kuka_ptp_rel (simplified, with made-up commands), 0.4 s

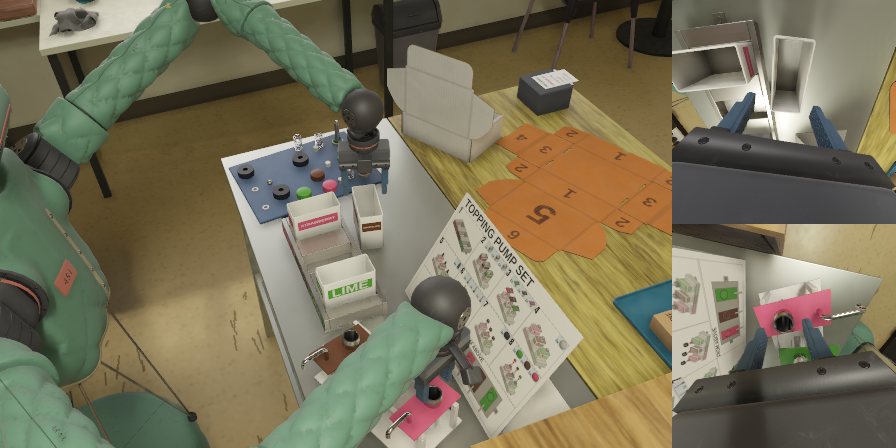R joints 108 56 -104 98 -80 89 -83, 803 -378 146, 0 0 -100, -84 -55 0, 49. L joints 122 35 -122 101 114 -74 136, 785 144 160, -1 -1 -100, 99 -16 -1, 76. Torso joints 520. Camera 597 -959 1082, 8 73 -68, 99 -16 -6

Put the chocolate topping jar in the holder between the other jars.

R: PTP_REL {A1 0.02, A2 0.08, A3 0.01, A4 0.07, A5 0.00, A6 -0.01, A7 -0.01}
L: PTP_REL {A1 -0.49, A2 0.22, A3 -2.41, A4 -0.25, A5 -0.69, A6 2.17, A7 4.06}
